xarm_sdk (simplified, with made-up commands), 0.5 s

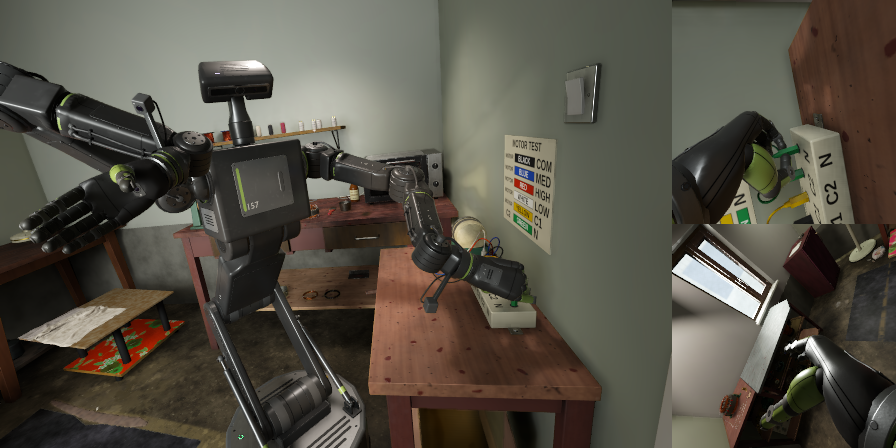R 410 -402 402, 89 -44 -14, -46 -84 -28, 96, tips 15 -12 123, 21 106 124, 4 106 125, -13 107 122, -28 104 102. L 649 264 60, 3 81 -59, -100 3 0, 1, tips 19 -35 106, 18 -56 109, 6 -45 63, -10 -43 56, -22 -42 51. Base. Camera 908 -408 449, -76 59 -27, 64 76 -13
right.set_servo_cartesian([409.7, -402.0, 401.8, -116.0, -72.0, -91.3])
right.set_gripper_position(850)
right.move_thumb(14.9, -12.1, 123.0)
right.move_index(21.1, 105.7, 124.2)
right.move_middle(3.9, 106.3, 125.3)
right.move_ring(-12.6, 106.7, 121.6)
right.move_little(-28.2, 104.4, 102.2)
left.set_servo_cartesian([649.0, 264.1, 59.9, -179.8, 54.0, -91.7])
left.set_gripper_position(8)
left.move_thumb(18.6, -34.7, 106.5)
left.move_index(18.5, -56.1, 108.8)
left.move_middle(6.4, -45.1, 62.7)
left.move_ring(-9.9, -43.0, 56.2)
left.move_little(-21.8, -41.6, 50.9)
base.move(0.0, 0.0, 0.0)

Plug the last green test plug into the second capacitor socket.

right.set_servo_cartesian([408.8, -401.9, 402.0, -115.9, -72.0, -91.4])
right.move_thumb(14.9, -12.0, 123.1)
right.move_index(21.1, 105.6, 124.3)
left.set_servo_cartesian([649.0, 263.8, 69.8, -179.1, 53.8, -91.1])
left.set_gripper_position(0)
left.move_thumb(20.3, -52.7, 95.0)
left.move_index(22.4, -37.3, 94.8)
left.move_middle(6.4, -44.4, 62.8)
left.move_ring(-10.0, -43.2, 56.1)
left.move_little(-21.5, -41.6, 50.9)
base.move(-0.1, 0.0, 0.0)
